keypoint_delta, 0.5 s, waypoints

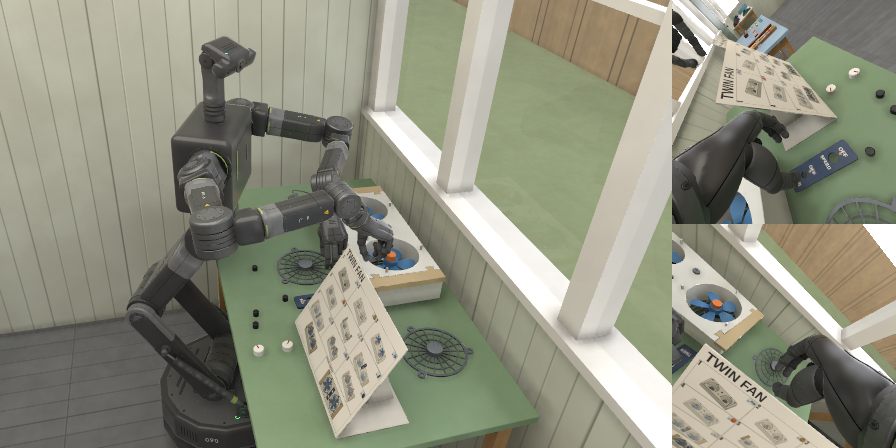R 151 889 1240, 1 100 0, 91 -1 41, 14, tips 15 32 124, 24 61 126, 6 61 126, -10 40 66, -21 39 59. L 39 1042 1428, 0 100 0, -29 0 96, 54, tips 15 -12 124, 23 -81 125, 6 -81 125, -10 -40 66, -22 -39 59. Base. Camera 2006, 4 54 84, 100 -6 0

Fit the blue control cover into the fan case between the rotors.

R499500499496500498504500502t500500500i500500500m500500500r500500500l500500500 L499500499496500519507501485t500524499i492475498m500536452r500500500l501501499 B500500500
